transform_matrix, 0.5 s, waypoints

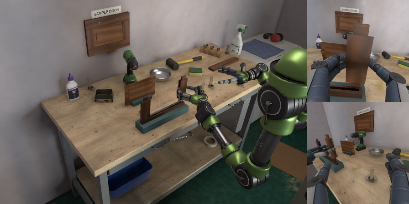R 600 -182 1073, 76 64 -10, 65 -76 0, 126, tips 0 -75 146, 12 74 147, -12 74 147. L 645 75 1055, 100 2 0, 2 -100 0, 43, tips 0 30 144, 12 -30 146, -12 -30 146. Base. Camera -186 990 1859, 61 -52 -59, -63 -78 4
right matrix: 0.075 0.645 0.760 0.600 0.069 -0.764 0.641 -0.182 0.995 0.004 -0.102 1.073; gripper: 0.126; thumb: 0.000 -0.075 0.146; index: 0.012 0.074 0.147; middle: -0.012 0.074 0.147
left matrix: 0.000 0.016 1.000 0.645 0.003 -1.000 0.016 0.075 1.000 0.003 0.000 1.055; gripper: 0.043; thumb: 0.000 0.030 0.144; index: 0.012 -0.030 0.146; middle: -0.012 -0.030 0.146
base: 0.000 0.000 0.000

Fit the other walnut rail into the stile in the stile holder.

right matrix: 0.075 0.645 0.760 0.600 0.070 -0.764 0.641 -0.182 0.995 0.005 -0.102 1.073
left matrix: 0.001 -0.005 1.000 0.642 0.002 -1.000 -0.005 0.077 1.000 0.002 -0.001 1.047; gripper: 0.028; thumb: 0.000 -0.003 0.132; index: 0.012 -0.001 0.136; middle: -0.012 -0.001 0.136
